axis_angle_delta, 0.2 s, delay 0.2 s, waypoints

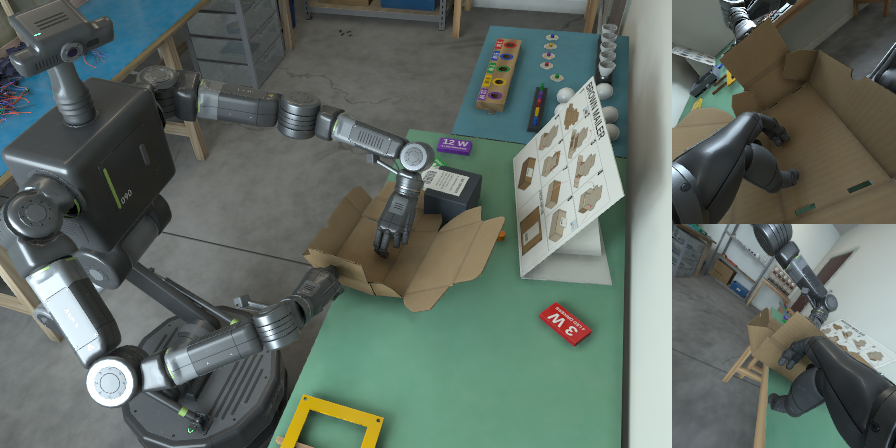R 505 -24 850, 6 44 -90, 11 89 44, 47, tips 15 16 125, 24 77 125, 6 79 125, -10 40 66, -22 39 60. L 585 188 818, -9 -1 -100, 11 99 -2, 44, tips 15 -18 124, 24 -77 125, 6 -77 125, -10 -40 66, -21 -39 60. Base. Camera 873 -703 1825, -30 64 -70, 94 34 -9

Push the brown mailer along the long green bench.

right position: -0.2 -2.5 1.5; rotation: -0.69 0.72 0.11 0.2; thumb: 0.0 0.1 -0.1; index: 0.0 0.0 0.0; middle: 0.0 -0.2 0.0; ring: 0.0 0.0 0.0; little: 0.0 0.0 0.0
left position: -0.2 0.1 -1.2; rotation: 0.72 0.56 0.42 1.2; gripper: 5.2; thumb: 0.2 0.3 0.1; index: 0.0 0.1 0.0; middle: -0.1 -0.9 0.3; ring: 0.0 0.0 -0.1; little: 0.0 0.0 0.0
base: 0.0 0.0 0.0
